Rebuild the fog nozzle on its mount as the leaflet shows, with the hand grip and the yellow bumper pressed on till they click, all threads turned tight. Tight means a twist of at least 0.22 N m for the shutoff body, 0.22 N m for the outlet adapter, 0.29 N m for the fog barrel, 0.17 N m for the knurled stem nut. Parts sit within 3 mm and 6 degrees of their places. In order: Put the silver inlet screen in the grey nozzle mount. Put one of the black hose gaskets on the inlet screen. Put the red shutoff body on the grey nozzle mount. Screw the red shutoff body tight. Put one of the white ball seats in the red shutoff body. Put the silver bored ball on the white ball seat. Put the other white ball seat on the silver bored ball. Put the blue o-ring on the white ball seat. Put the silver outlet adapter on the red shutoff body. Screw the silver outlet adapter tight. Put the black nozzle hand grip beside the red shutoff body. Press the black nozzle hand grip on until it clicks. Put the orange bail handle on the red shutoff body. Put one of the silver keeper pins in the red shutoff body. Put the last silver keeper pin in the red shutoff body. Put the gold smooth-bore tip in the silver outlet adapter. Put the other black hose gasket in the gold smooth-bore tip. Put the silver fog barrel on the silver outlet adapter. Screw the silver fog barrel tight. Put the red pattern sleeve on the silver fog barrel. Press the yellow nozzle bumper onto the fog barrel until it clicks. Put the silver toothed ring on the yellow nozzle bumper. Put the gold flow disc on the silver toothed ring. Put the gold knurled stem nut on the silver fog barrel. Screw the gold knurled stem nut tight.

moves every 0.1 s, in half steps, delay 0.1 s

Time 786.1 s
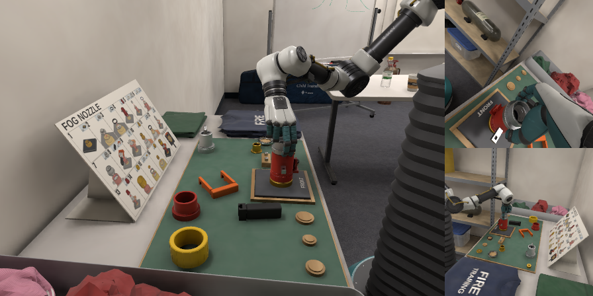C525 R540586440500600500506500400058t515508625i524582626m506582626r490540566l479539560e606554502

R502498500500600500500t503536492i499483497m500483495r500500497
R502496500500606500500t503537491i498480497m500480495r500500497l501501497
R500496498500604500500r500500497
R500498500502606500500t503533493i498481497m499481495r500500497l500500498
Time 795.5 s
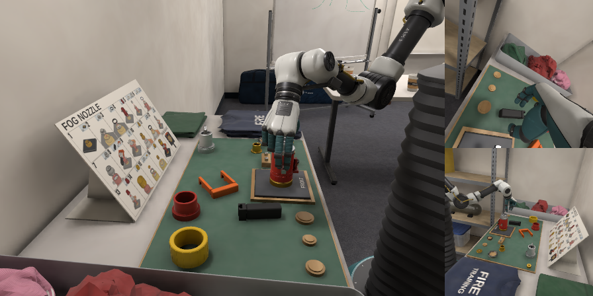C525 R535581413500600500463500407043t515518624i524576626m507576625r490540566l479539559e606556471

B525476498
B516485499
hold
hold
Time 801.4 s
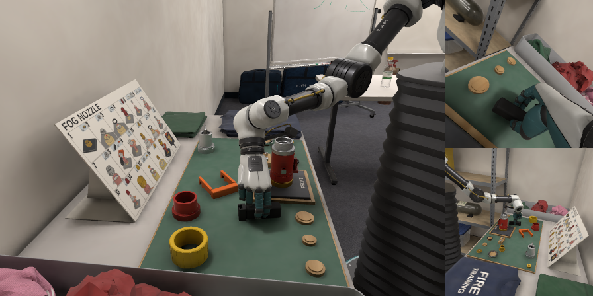C525 R521612405500600500502500400021t514526624i525562625m506563625r490540559l479540553e587545462

R512446511500502500500
R520434521r499501499l500501499
R527430526500504500500
R529436529
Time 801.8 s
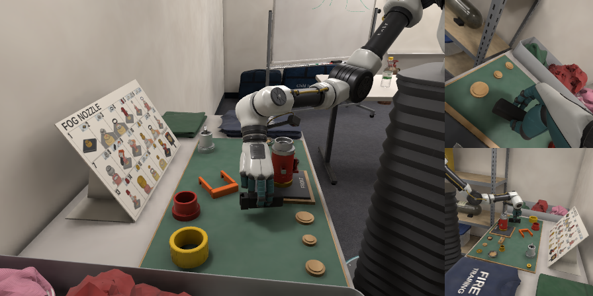C525 R523602408500600500501500400021t514526624i526561625m506563625r490541557l478541552e592551467

R527450528500502500500r500502499
R522466523500502500500
R516482514
hold
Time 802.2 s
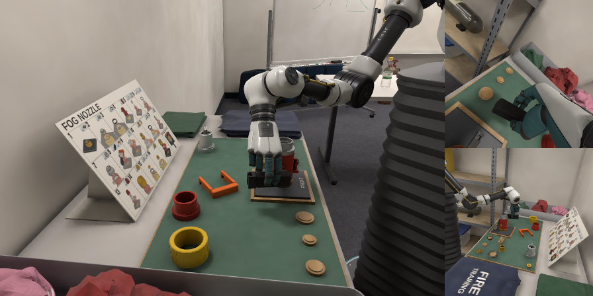C525 R528593413499600500499500400021t514526624i526561625m506563625r490543556l478542551e596555473

Rt506535486
hold
hold
B494505500
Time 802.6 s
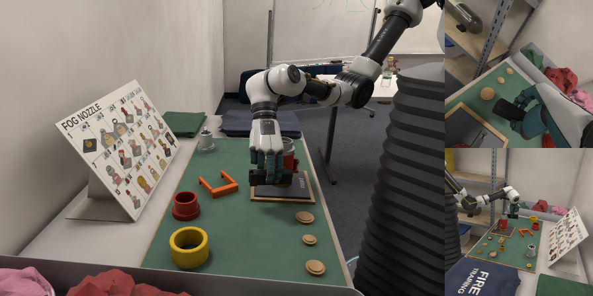C525 R528593414500600500499500400021t514526624i526561625m506563625r490543556l478542551e596555473

B484514501
B475522501
Rt507535486i494480492 B474524501
B478520501
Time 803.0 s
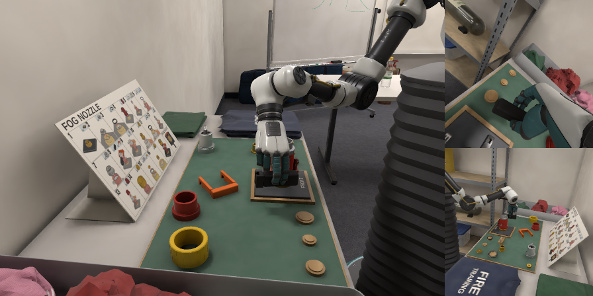C525 R537593413500600500499500400021t514526624i526561625m506563625r490543556l478542551e607556472

B488511501
Rt504535485m500487494
hold
hold
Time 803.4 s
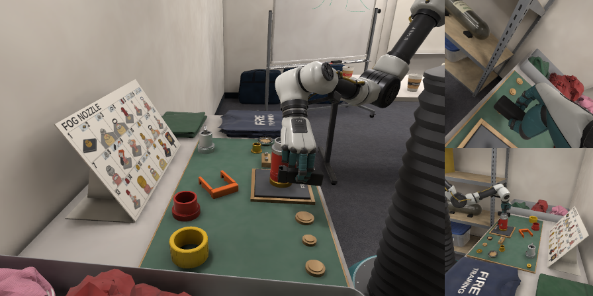C525 R544593412499600500500500400021t518526624i521563626m506561624r490543556l478542551e610555471

Rt501535486m500488495
hold
hold
hold
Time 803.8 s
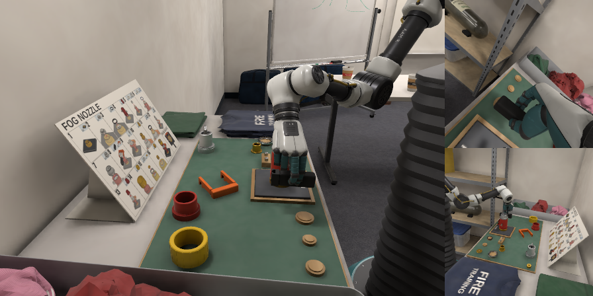C525 R543593412500600500500500400021t517527624i521563626m506562625r490543556l478542551e611555471

hold
Rt501534486
hold
R516494503
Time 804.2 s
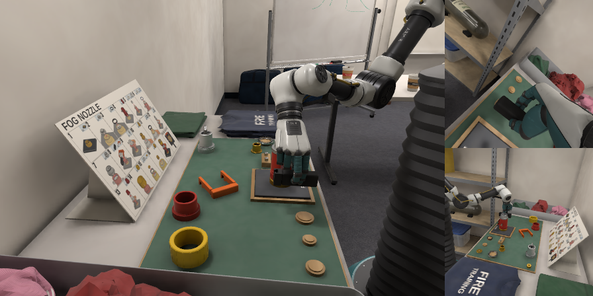C525 R543593412500600500500500400021t516527624i521563626m506562625r490543556l478542551e610555471

R541490511500502500500
R570486519500504500500
R592480522500506500500t501534486
R595474533500506500500
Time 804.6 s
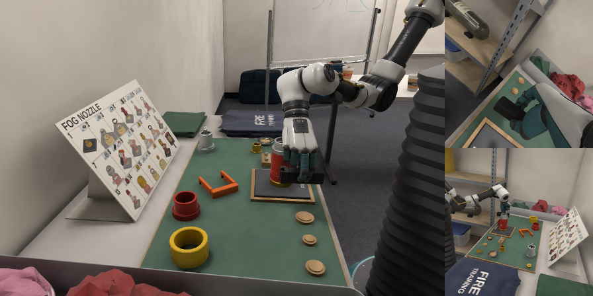C525 R552592415500600500498500400021t515527624i521563626m506562625r490543556l478542551e620562476

R585470551500508500500
R556472571500508498500
R521478584500506498500
R495488581502506498500
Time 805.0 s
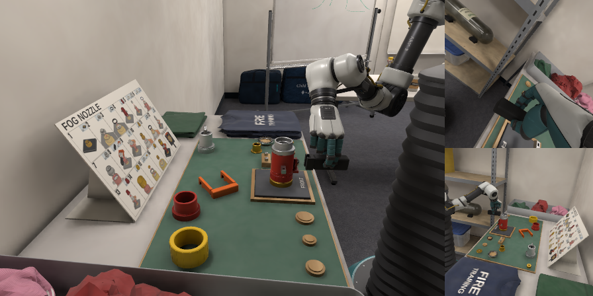C525 R567587426500600500492500400021t513527624i521562626m506563626r490543556l478542551e628566493

R483498562
R484504537500504500500
R492502517
R500500502
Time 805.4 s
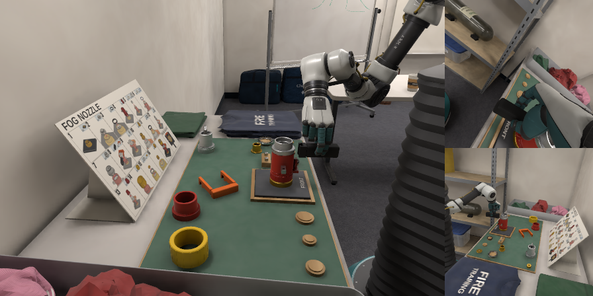C525 R564587438500600500489500401021t512527624i521562626m506563626r490543556l478542551e625563507

hold
hold
hold
Rt504533487m499485493
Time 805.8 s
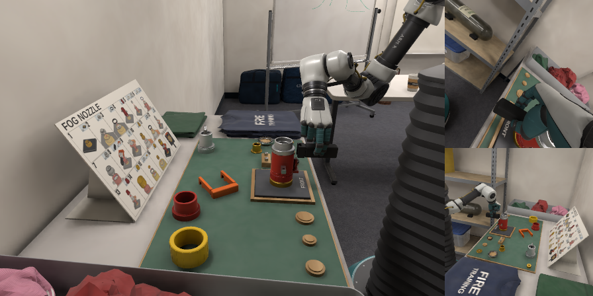C525 R564587438500600500489500401021t512527624i521562626m506563626r490543556l478542551e625563507

hold
R502498498
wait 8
R494500499498506498500
R490502500497508497500
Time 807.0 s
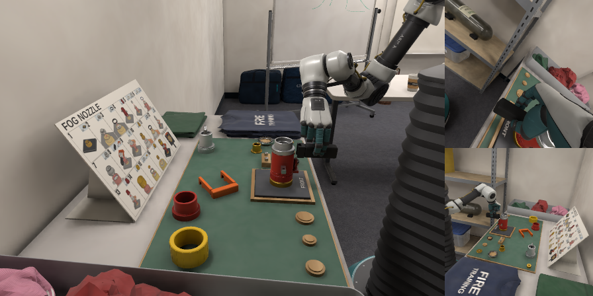C525 R563587438500600500488500401021t512527624i521562626m505563625r490543556l478542551e625563507

R492502500
R498500500500504500500
R500498498500502500500
R502496498t505533487i499478491
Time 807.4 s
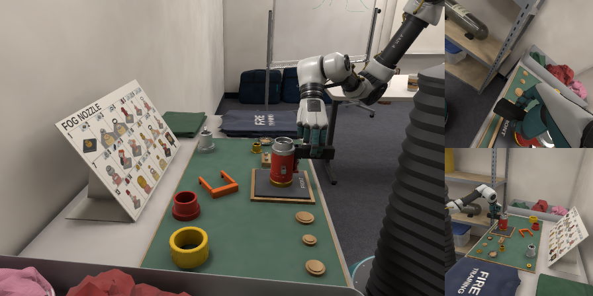C525 R562588438501600498484499401021t512527624i521562626m505563625r490543556l478542551e624563507

hold
hold
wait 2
R503498497
hold
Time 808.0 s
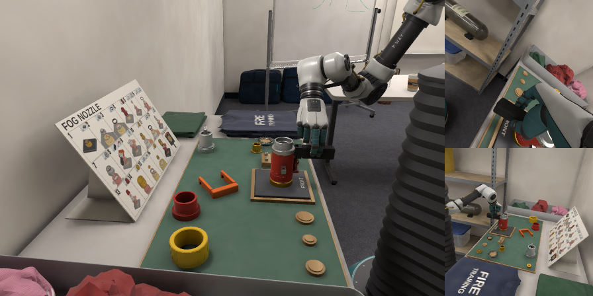C525 R562588438501600498485499401021t513527624i521562626m505563625r490543556l478542551e624563508

hold
hold
R502496500500498500500
R502498500
R502502498
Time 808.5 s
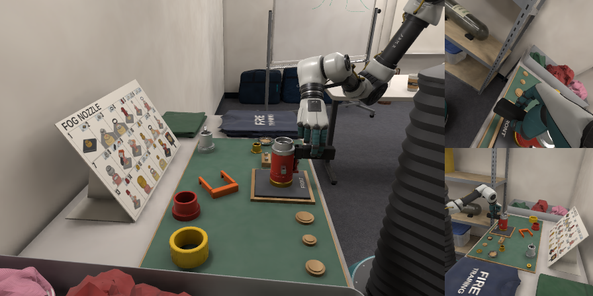C525 R562588438501600498486499401021t513527624i521562626m505563625r490543556l478542551e624562508

R502504498
R502504498
R502504498
R502506498
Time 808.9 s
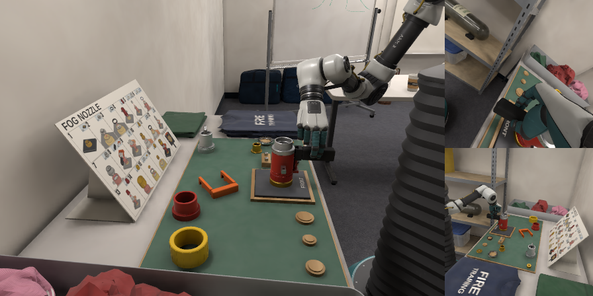C525 R562590438501600498486498401021t513527624i521562626m505563625r490543556l478542551e625563507

R500506498
R500504500
hold
hold
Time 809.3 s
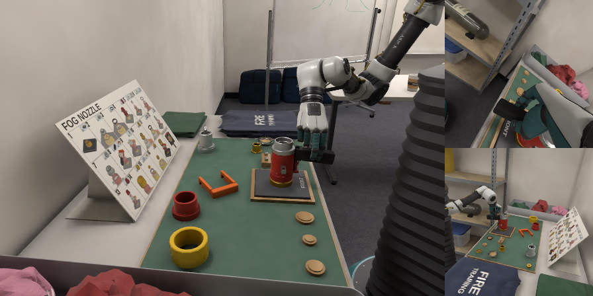C525 R562591438501600498486498401021t513527624i521562626m505563625r490543556l478542551e625563507

hold
R500486498
R500474498
R502476498
hold
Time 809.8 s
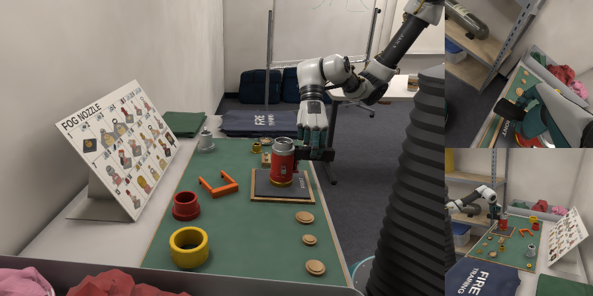C525 R562588438501600498486498401021t513527624i521562626m505563625r490543556l478542551e624562508

hold
hold
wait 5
R500498498500498500500
R500500498498498498500
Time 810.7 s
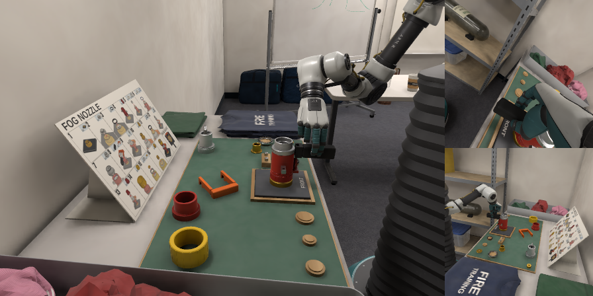C525 R562588438501600498486498401021t513527624i521562626m505563625r490543556l478542551e624562508

hold
hold
hold
R502498498502498500500
R502500498
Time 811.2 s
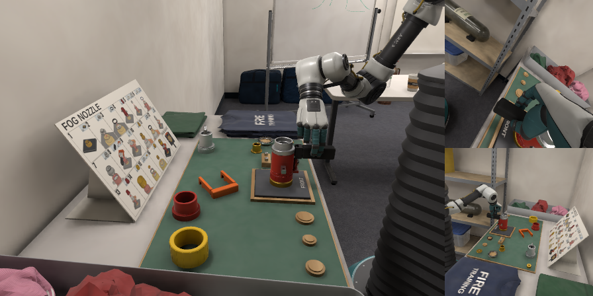C525 R562588438502600498486498401021t513527624i521562626m505563625r490543556l478542551e623562508

R500502498
R500502498
R502504498
R502504498
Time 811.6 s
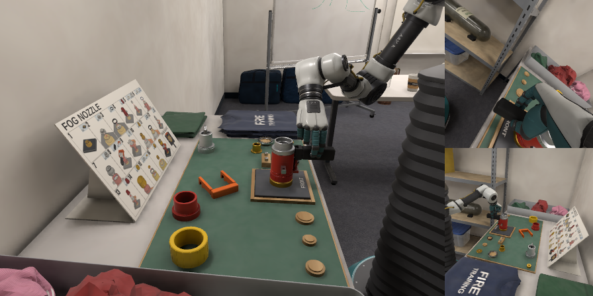C525 R562589438502600498487499401021t513527624i521562626m505563625r490543556l478542551e624562507

R502506498
R502506498
hold
hold
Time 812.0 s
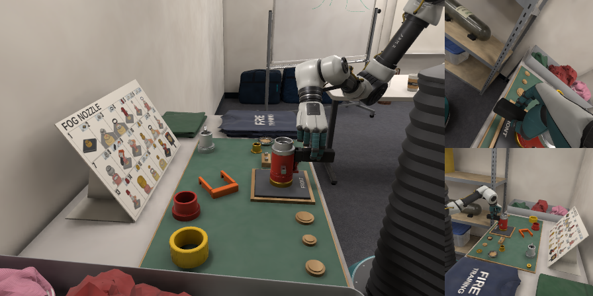C525 R562591438502600498487499401021t513527624i521562626m505563625r490543556l478542551e624563507

hold
R502508498
R502520498
R502526498m500486494
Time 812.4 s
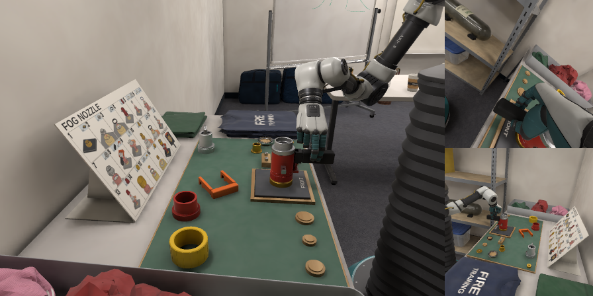C525 R562593438502600498487499401021t513527624i521562626m505563625r490543556l478542551e625563507

R502524498
R502516498
hold
hold
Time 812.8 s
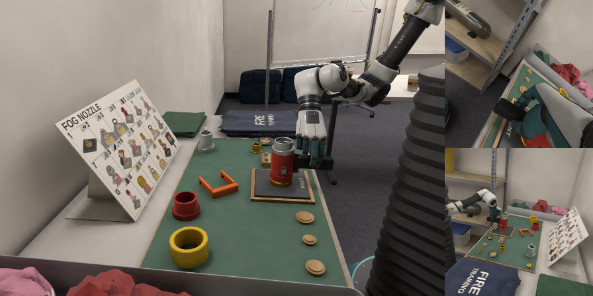C525 R562596438502600498487498401021t513527624i521562626m506563625r490543556l478542551e626564506

R502500500
Rt503525492i500481493m499490496
Rt501509498i501494498m500496499
R502498498t500499500i499501500m500501500
Rt500497500i499503500m501503500
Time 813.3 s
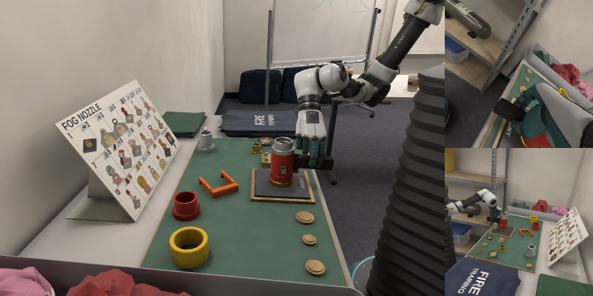C525 R562596438502600498487499401023t513525624i522563626m505564625r490543556l478542551e626564506

Rt500496500i499505500m500505500
Rt501491500i500513500m500512500r500498504l501498502
Rt502493500i501511500m500510500r500499503l501498503
Rt502497500i502506500m501506500r500498507l501498506
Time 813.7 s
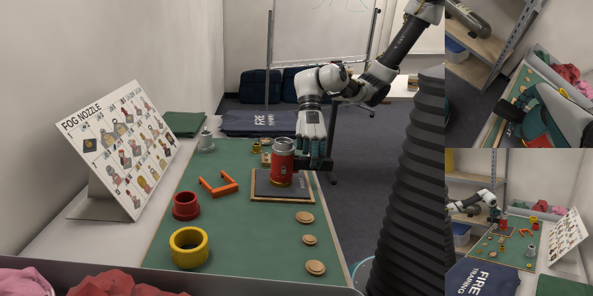C525 R562596438502600498487499401042t514518624i521574626m505574625r490542558l479540553e626564506

Rr500500504l500499505
Rr500500502
R502494500t500501500r500500502l500500502
R502476498l500500502
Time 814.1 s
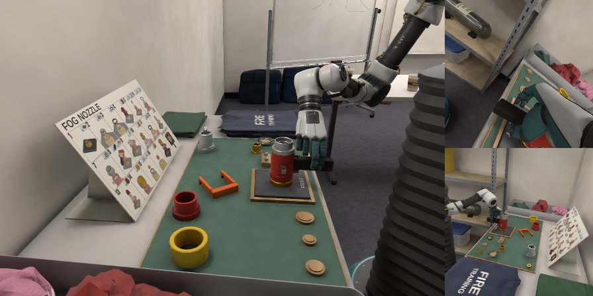C525 R562596438502600498487499401042t515518624i523575626m506575625r490541563l478539558e626564506

R500456498500498500500r500500502
R497450497502486502500r500500502
R492462500502472502500t500505500i501493499m500495500r500499502
R483474503502464502500
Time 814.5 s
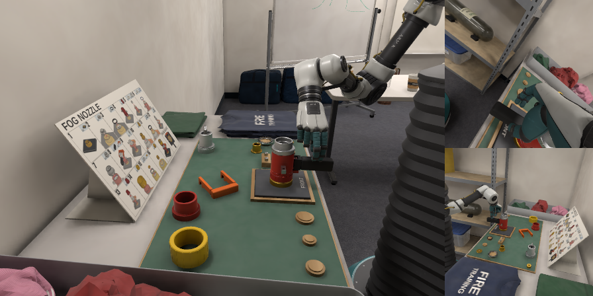C525 R561588438501600499497499400040t515519624i523574626m506574625r490541565l478539560e621561507

R474484505502462500500i500494500m500495500
R471490504502462500500t500504500i500495500m500495500
R472494504500462502500t500504500i500496500m500495500
R479498504500462502500t500504500i500495500m500495500
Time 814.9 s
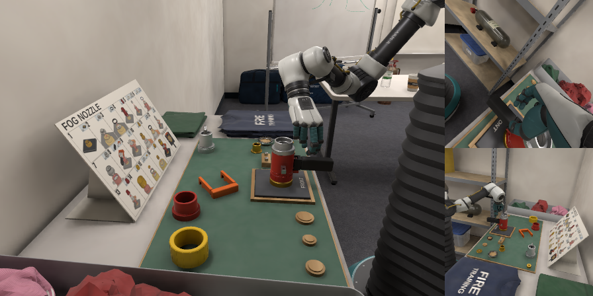C525 R556586439501600500523500403027t515525624i524566625m506567625r490540566l478539560e611557503

R485502503500462502500t500504500i500495500m500495500
R494502499500476500500t500504500i500495500m500495500
R500500500t500504500i500495500m500495500
Rt500504500i500495500m500495500
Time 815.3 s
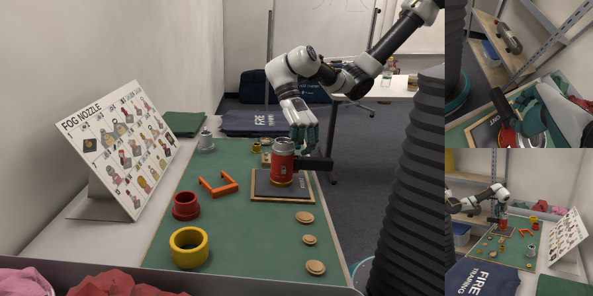C525 R553587439500600500540500409016t515529624i524560625m506561625r490540566l478539560e607555499

R504498501502500502500t500504500i500495500m500495500
Rt500504500i500494500m500495500
R502500498t500505500i500494500m500495500
R502506498t500505500m500494500
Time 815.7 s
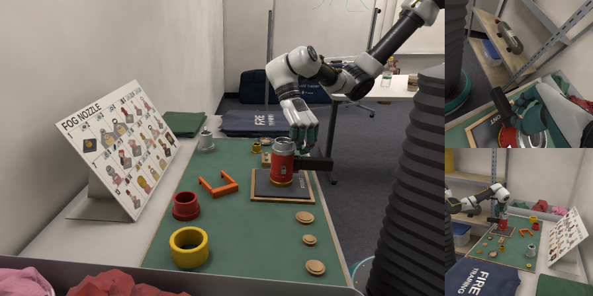C525 R553588440499600501540501409005t515534624i524553626m506555626r490540566l478539560e608556498

R502514498t500505500
R502520498t500505500
R502522498t500505500
R502520500t500502500i500499500
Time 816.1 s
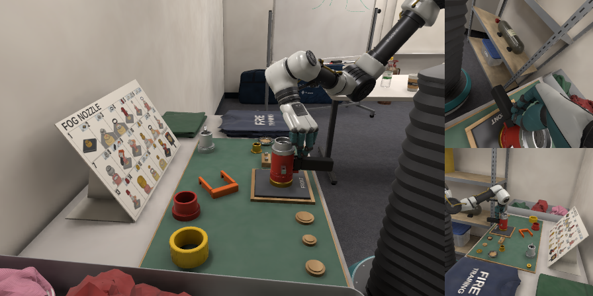C525 R553591439499600500540501409000t516539625i524551626m506550625r490540566l478539560e609556498

R502524500t500510496i498494498m499495498r500500499l501500499
R502534500t502522490i497489495m499490494r500500497l501500497
R502540500t504534481i495483491m498484490
R502542498t504534482r500500497l501500497
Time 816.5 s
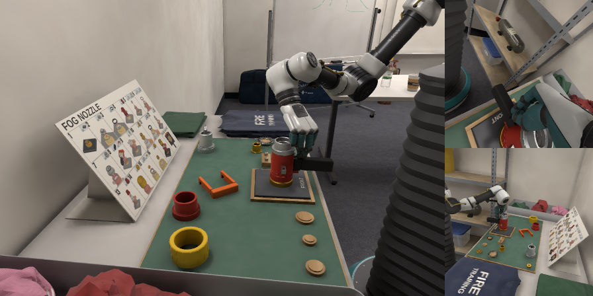C525 R553591440497600501541502409000t516541624i523548625m506546623r490541565l479539557e609556497

Ri495486493m498489493r500500497l501500497
Ri496486493
R502536498r500500497l500500498
R502522498l500500498
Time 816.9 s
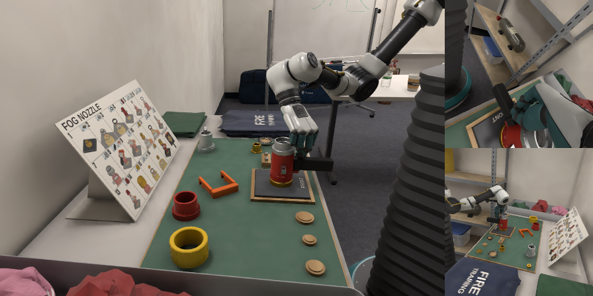C525 R553592440497600502541503409000t515542623i523547624m506544622r490542563l479539554e609556496

R503506497r500500497
R503490497l500501498
R503478497r500500497
R502476498t504530484r500500497
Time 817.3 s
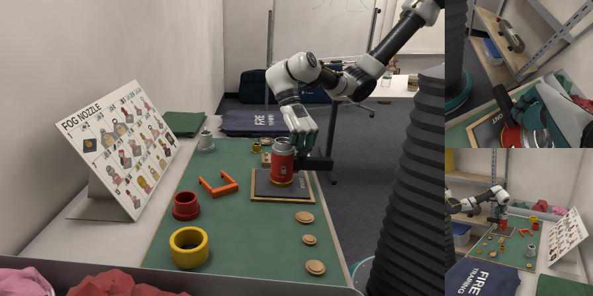C525 R553590439499600501541501409000t516544623i523549625m506545622r490542560l479540552e609556498

Rl500501499
Rr500501497
Rl500501499
R504494501r499501498l500501500
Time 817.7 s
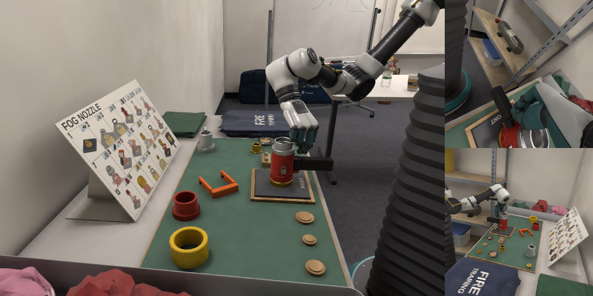C525 R553589440499600501540501409000t516544623i523549625m506545622r490543557l479541551e608556498

R516482503500496500500l500501500
R533468507502492500500t503526487i496487494m499492496r500501498l500501499
R557454522502488500500t500508496i500503500m500508502r500499501l500500501
R567446539500486500500t498472504i504531504m501538507r500498504l501498505
